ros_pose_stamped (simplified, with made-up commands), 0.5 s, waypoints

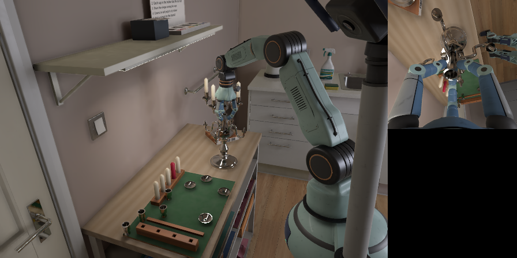R 436 -345 255, 3 0 -100, -60 80 -2, 26, tips 0 -21 147, 16 9 147, -19 12 147. Base. Camera 82 816 775, 37 -82 -43, -92 -39 -4
pose: {position: {x: 0.4359, y: -0.3454, z: 0.2553}, orientation: {x: -0.316, y: 0.949, z: -0.007, w: 0.015}}
gripper: {position: 0.0261}
thumb: {thumb_x: 0.0000, thumb_y: -0.0215, thumb_z: 0.1472}
index: {index_x: 0.0164, index_y: 0.0094, index_z: 0.1467}
middle: {middle_x: -0.0194, middle_y: 0.0117, middle_z: 0.1468}
base: {forward: 0.0000, left: 0.0000, turn_left: 0.000}

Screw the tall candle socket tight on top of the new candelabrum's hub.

pose: {position: {x: 0.4349, y: -0.3456, z: 0.2553}, orientation: {x: 0.042, y: 0.999, z: -0.002, w: 0.016}}
gripper: {position: 0.0103}
thumb: {thumb_x: 0.0000, thumb_y: -0.0142, thumb_z: 0.1434}
index: {index_x: 0.0045, index_y: 0.0027, index_z: 0.1412}
middle: {middle_x: -0.0102, middle_y: 0.0058, middle_z: 0.1424}
base: {forward: 0.0000, left: -0.0001, turn_left: 0.000}
